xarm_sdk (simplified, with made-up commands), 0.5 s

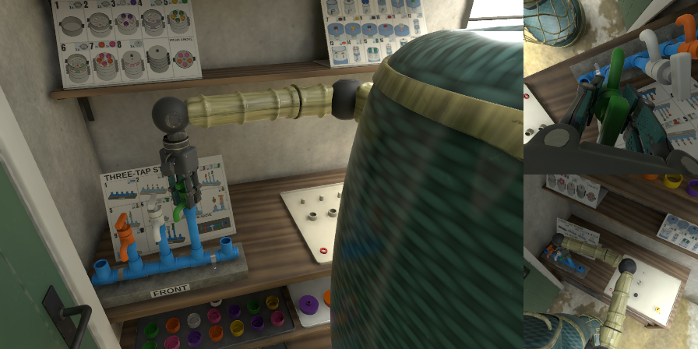R 580 318 290, 0 0 -100, 68 73 0, 33. Base. Camera -123 317 722, 84 -26 -48, -31 -95 -4
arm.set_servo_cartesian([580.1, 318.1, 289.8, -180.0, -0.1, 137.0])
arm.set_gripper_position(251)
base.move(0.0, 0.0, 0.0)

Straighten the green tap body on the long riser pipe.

arm.set_servo_cartesian([580.1, 318.4, 294.7, -180.0, -0.2, 162.3])
arm.set_gripper_position(0)
